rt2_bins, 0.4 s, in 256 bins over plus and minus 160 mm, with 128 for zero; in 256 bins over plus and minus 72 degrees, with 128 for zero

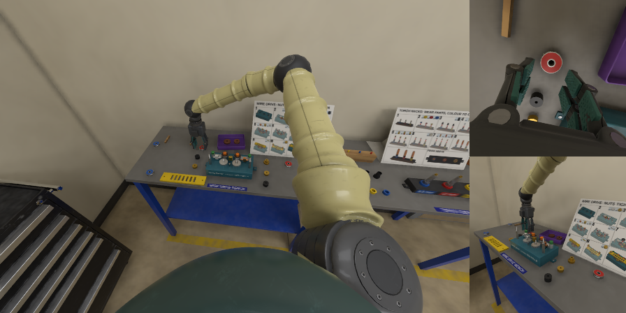R 847 -311 51, -1 0 -100, -67 -74 1, 53. Base. Head -35 45. Camera 117 -48 703, 58 -40 -71, -57 -82 0

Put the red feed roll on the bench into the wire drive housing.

0 128 128 124 128 128 128 134 128 128 128 128 128
